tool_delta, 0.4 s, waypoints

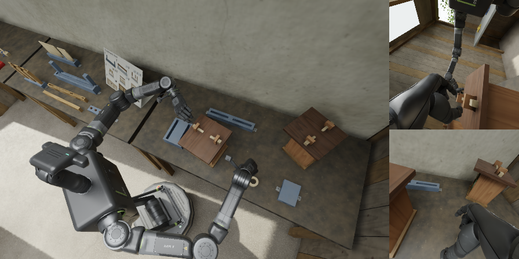R 110 1087 320, -24 95 20, 80 8 60, 59, tips 15 -4 124, 15 97 125, 7 44 74, -10 40 67, -21 39 60. L -145 944 544, 62 70 -36, 2 45 90, 17, tips 15 -24 124, 15 -69 126, 6 -43 74, -10 -40 66, -21 -39 60. Base. Camera 1251, -12 89 45, 99 13 0

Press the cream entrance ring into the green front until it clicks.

R419527553492451521501t500500500i500500500m500500499r500500500l500500500 L492476501491507449501t500500500i500500500m500500500r500500500l500499500 B500500500
